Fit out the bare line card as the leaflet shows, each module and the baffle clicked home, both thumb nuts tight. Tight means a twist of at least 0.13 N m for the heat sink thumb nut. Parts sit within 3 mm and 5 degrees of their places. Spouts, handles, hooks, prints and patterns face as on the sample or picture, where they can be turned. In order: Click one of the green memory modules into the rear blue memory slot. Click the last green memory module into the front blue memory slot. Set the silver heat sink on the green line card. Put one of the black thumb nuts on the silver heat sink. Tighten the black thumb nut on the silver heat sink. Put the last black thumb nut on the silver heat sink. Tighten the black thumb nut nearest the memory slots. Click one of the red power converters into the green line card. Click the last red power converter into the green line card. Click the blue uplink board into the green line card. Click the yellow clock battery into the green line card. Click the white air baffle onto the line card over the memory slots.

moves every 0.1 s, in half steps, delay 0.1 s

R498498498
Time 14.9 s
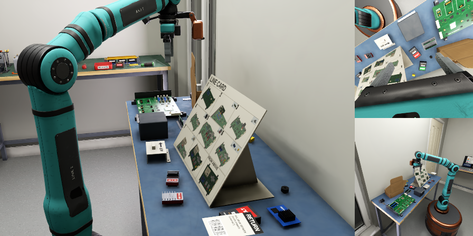C520 R489565583500600500505500600110

E500510
E500535
E501568
E501595
E501605
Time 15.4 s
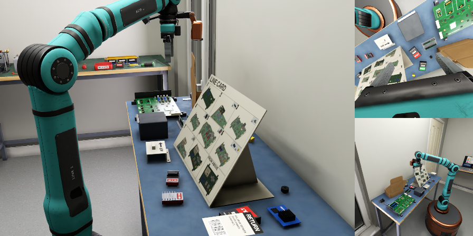C520 R489565583500600500505500600110

E501593
E501563
hold
hold
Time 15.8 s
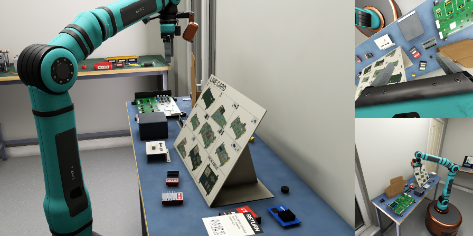C520 R489565583500600500505500600110

hold
hold
hold
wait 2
B498505500
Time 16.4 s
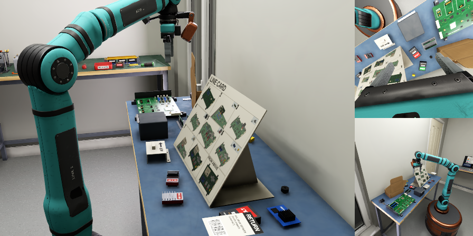C520 R489565583500600500505500600110

B493514500
B488526500
B483537500
B479546500
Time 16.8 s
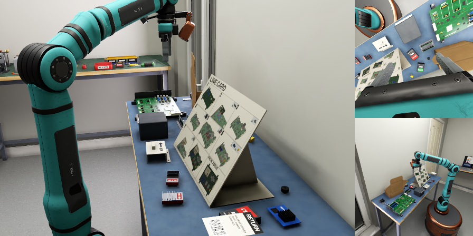C520 R486565590500600500505500600110

B475553500
B473558500
B472561500
B472561499
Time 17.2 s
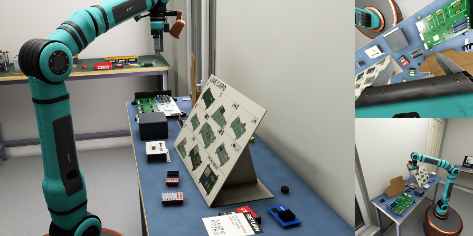C520 R476565614500600500505500600110

B473559499
B474556500
B477550501
B480542500
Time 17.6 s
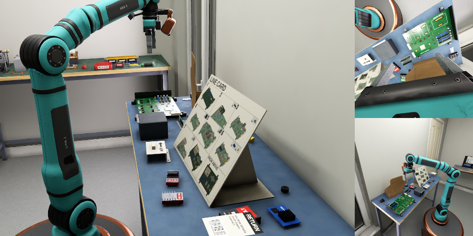C520 R467565638500600500505500600110

B485532500
B490522500
B495511500
hold
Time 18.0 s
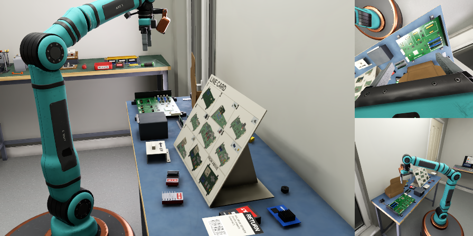C520 R462565651500600500505500600110

hold
hold
hold
hold
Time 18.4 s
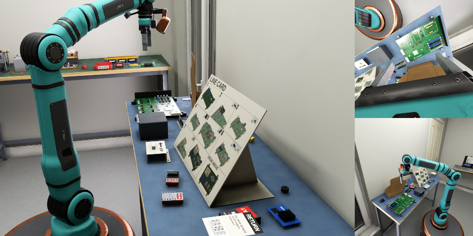C520 R462565651500600500505500600110

hold
R509516489506512500460
R523536483512526497460
R542566469522544495460
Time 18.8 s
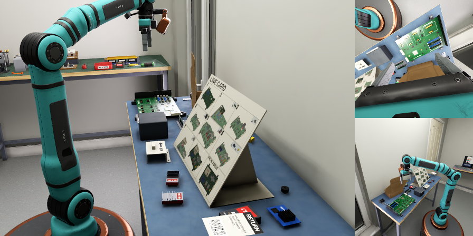C520 R462566651500600501508499600095

R556588460529558493460
R567604452535568488460
R573610448535574485472
R578612446533578480500
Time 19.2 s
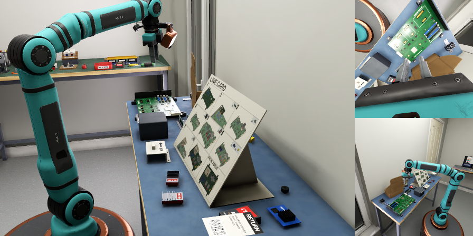C520 R472580645506599516538483591017

R579612444532578475500
R581614442530578472500
R582614440526578469500
R584612440523576466500
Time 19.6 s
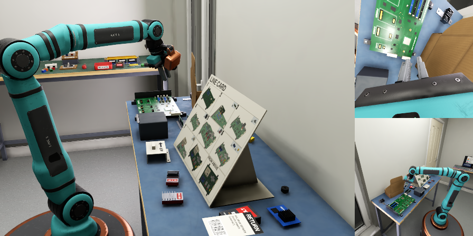C520 R485599636528593525569463562017

R583612441519574467500
R580608449513564468500
R574602461509554473500
R561584477505538481500
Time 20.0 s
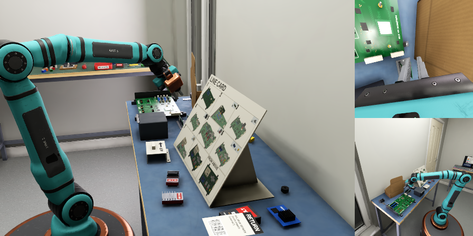C520 R499617627552584518579445528017

R546564487504524487500
R528538495502512492500
R513518497
hold
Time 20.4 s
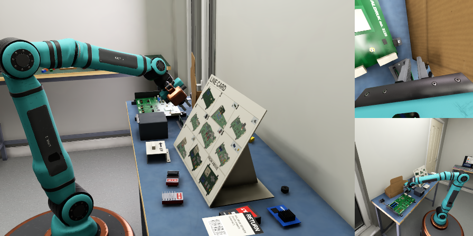C520 R506628625560579513578439516017

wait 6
R496496497
hold
hold
R506496501
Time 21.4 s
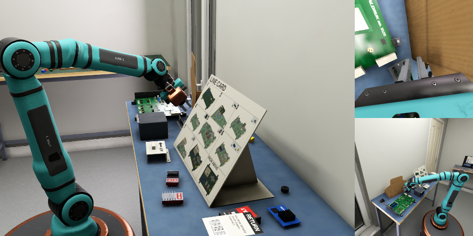C520 R506628625560579512577439515017

R516496503
R526496505
R527498505
R527498505
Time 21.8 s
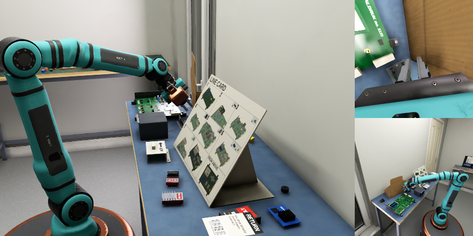C520 R508628625560579512578439515017

R527498505
R527498505498502498500
R528498503
R528498503
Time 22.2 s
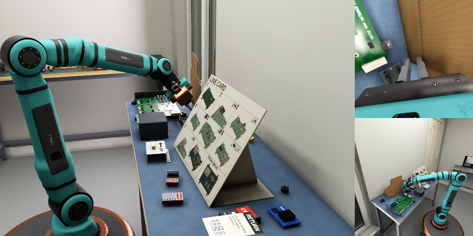C520 R513628626560579512578439515017

R528496503
R527496505
R527498505
R527498505
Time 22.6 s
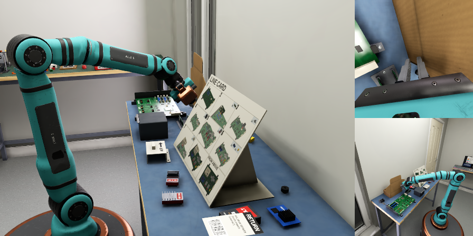C520 R518628627561579511577438515017

R526498505
R518496503
hold
hold
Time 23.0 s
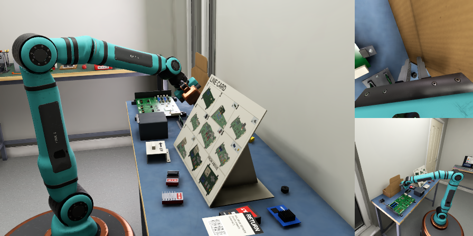C520 R522628628561579511577438515017

hold
R498498498
hold
R491494494500500502500
R475488491499500504500
R461488478497500516500
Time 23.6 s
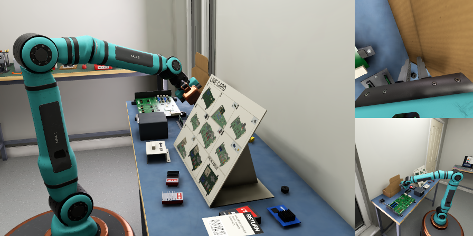C520 R522628628560579511578439515017

R452492462493500533500
R453500448490500551500
R455504440488500563500
R455504438489500569500
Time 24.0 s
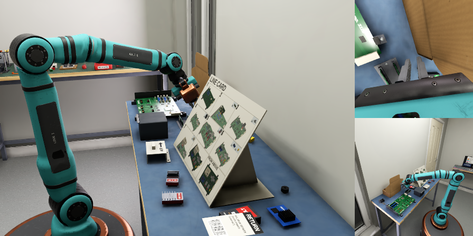C520 R516627622545589508587454517017

R455502438489500567500
R460502445490500561500
R467502457491498547500
R479498472494498533500
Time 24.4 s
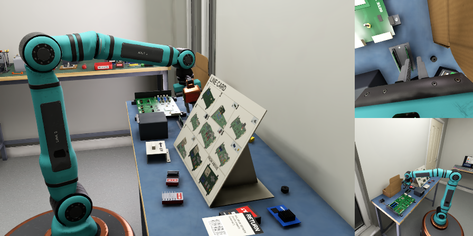C520 R509628612511599502598488519017

hold
hold
hold
hold
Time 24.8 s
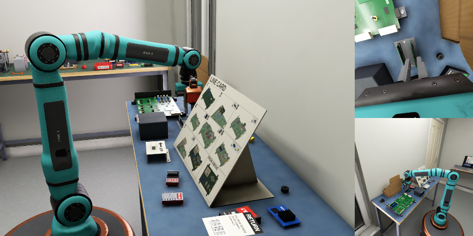C520 R507628610500600500598500520017

R498498498
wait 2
R498516498
R498534498500502500500
R498546498
R498546498
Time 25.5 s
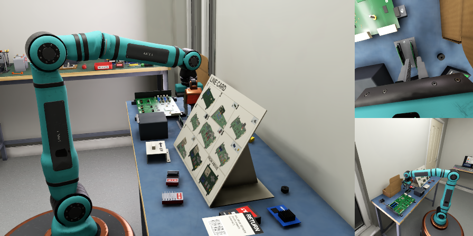C520 R507630610500600500598500519017

R498534498500500500500
R498522498
hold
hold
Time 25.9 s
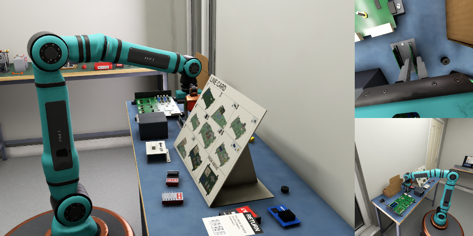C520 R507637610500600500598500519017

hold
R498498500500500500483
hold
hold
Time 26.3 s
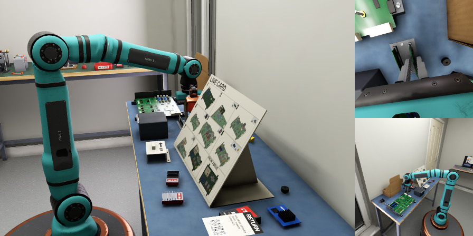C520 R507637610500600500598500519006

hold
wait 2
R496478499
R492458498500496500500
R470436498500482500500
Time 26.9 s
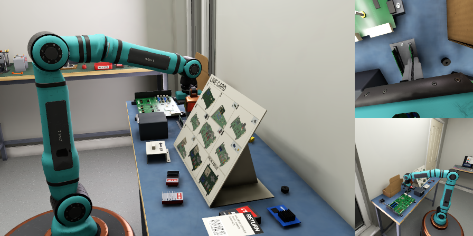C520 R507636610500600500598500519003

R442428497500462500500
R412434501500440500500
R394448508500422500500
R394464522500412500500
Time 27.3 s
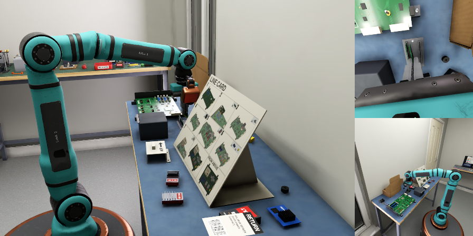C520 R500627610500600499594500535003

R402476538502406501500
R418484553502404501500
R431488567501404501500
R442492580501404502500
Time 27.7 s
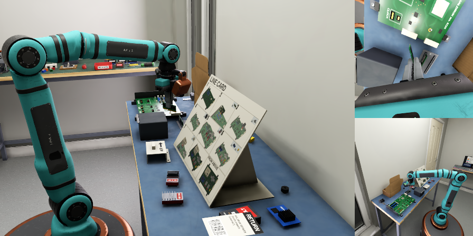C520 R484622615501600500564500576003

R450494589501404502500
R456498595500404500500
R458498596500406500500
R461498597502406500500
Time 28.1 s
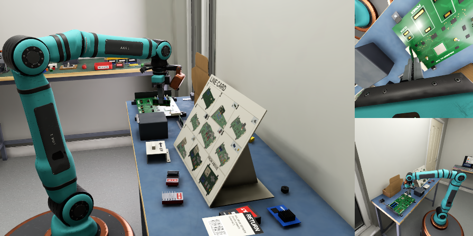C520 R476621628500600499516501599003

R460498597502406502500
R461498598502404502500
R462500598502404500500
R464498597502404501500
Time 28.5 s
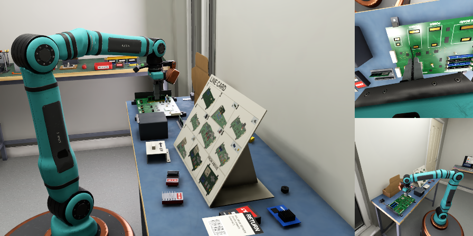C520 R469622646500600499457501590003

R468498597502404501500
R479498597502404501500
R492500599501406501500
R514502598501406502500
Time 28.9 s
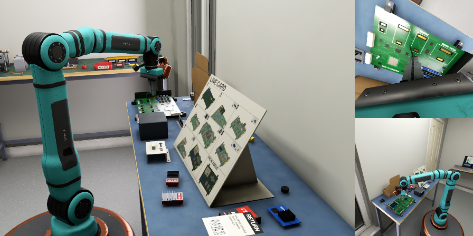C520 R465622660500600500420500560003

R535504595500406500500
R558508591500408500500
R573516582502416500500
R564526563502436500500
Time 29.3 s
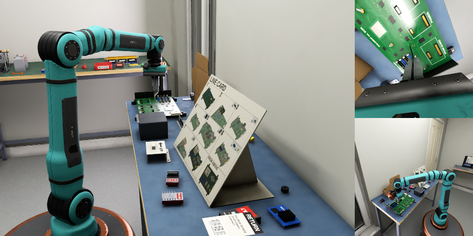C520 R469622676500600500401500512003

R544532540502458500500
R520524518500478500500
R507512505
R502504500
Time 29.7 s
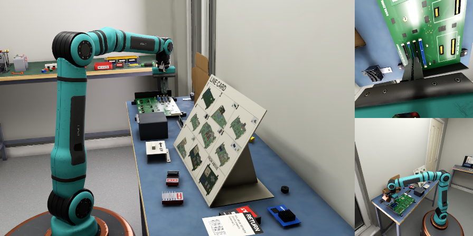C520 R478627684500600500402500482003

hold
hold
hold
hold
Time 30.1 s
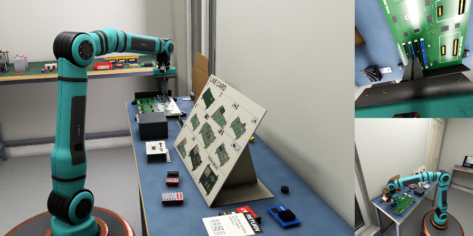C520 R478628685500600500402500481003

R498504500
R500510500500500498500
R500514500
R500514500
R498514500
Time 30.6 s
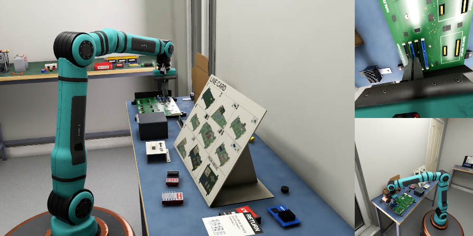C520 R478630685500600500402500481003

R498516500
R498520500
R498524500
R498528500
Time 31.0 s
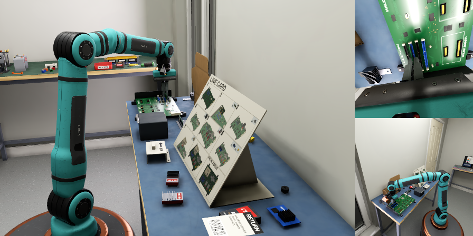C520 R478631685501600500402501481003

R498530500
R498534500
R498540500
R498544500
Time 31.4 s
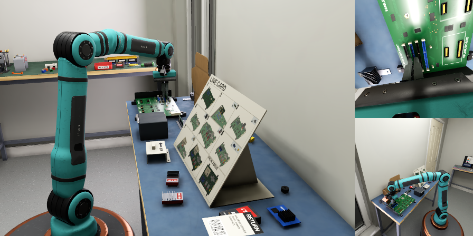C520 R478632685501600501402501481003

R498548500
R498550500
hold
R498536500
R498530500500500502500
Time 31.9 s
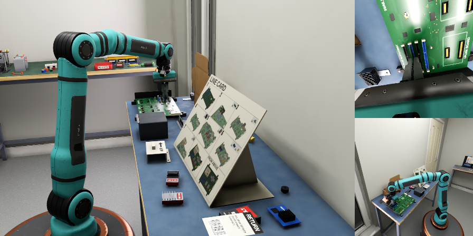C520 R478633685501600501402501481003

R498522500
R498514500
R498506500
R498500500
hold
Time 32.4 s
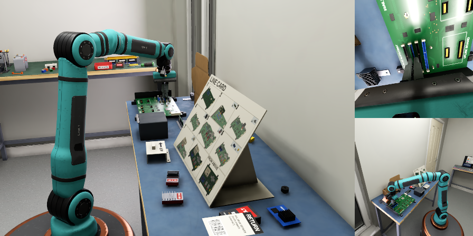C520 R478633685500600500402500481003

hold
hold
R498490500
R498484500
R498476500
R498470500
R498468500
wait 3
